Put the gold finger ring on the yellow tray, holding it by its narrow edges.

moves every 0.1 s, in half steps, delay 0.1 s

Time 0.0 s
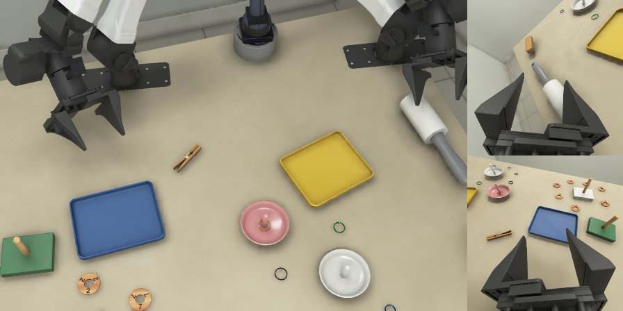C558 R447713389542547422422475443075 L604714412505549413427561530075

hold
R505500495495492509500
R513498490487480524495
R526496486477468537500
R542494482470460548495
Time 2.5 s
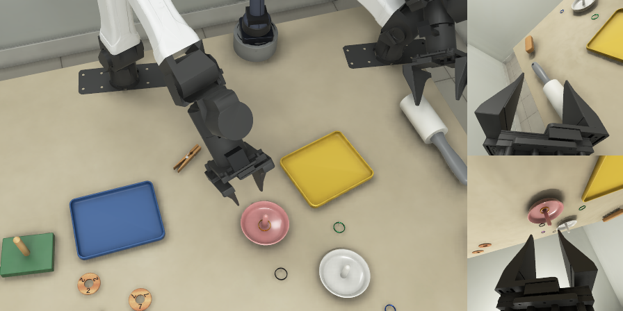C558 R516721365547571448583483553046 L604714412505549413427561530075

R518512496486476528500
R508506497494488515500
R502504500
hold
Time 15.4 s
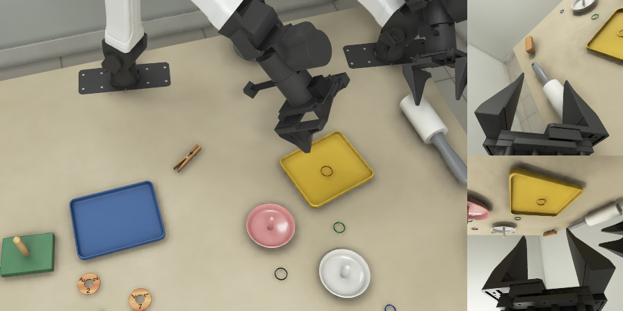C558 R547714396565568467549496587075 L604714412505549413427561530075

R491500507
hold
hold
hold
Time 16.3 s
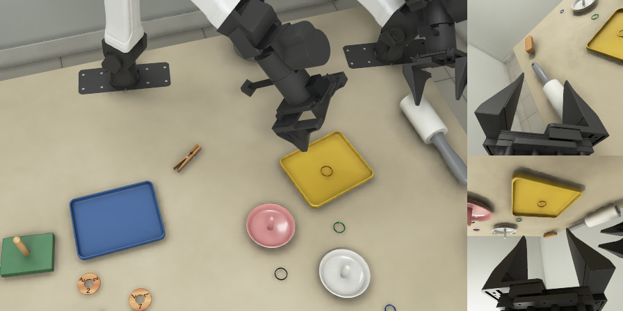C558 R546714396564569467549496587075 L604714412505549413427561530075

hold
hold
hold
hold
hold
hold
hold
hold
hold
hold
hold
hold
hold
hold
hold
hold
hold
hold
hold
hold
hold
hold
hold
R495496505
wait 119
done
